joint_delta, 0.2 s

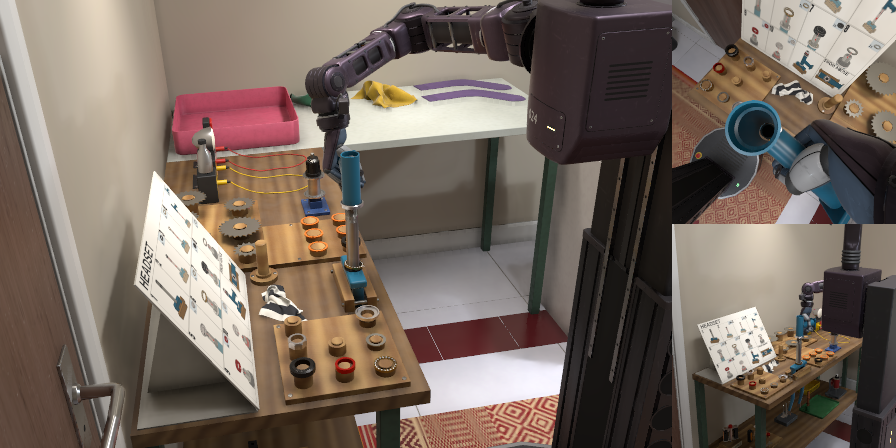R joints 73 72 -88 108 95 -75 40, 359 -261 1026, -68 24 -69, 72 6 -69, 0, tips 13 37 101, 18 43 104, 4 36 101, -10 39 102, -23 40 91. Torso joints 799. Base. Camera 611 913 1557, -15 -88 -46, -98 19 -4

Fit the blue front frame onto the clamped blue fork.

R494497498496495508499501t502524487i498478487m501498498r500501500l500497499
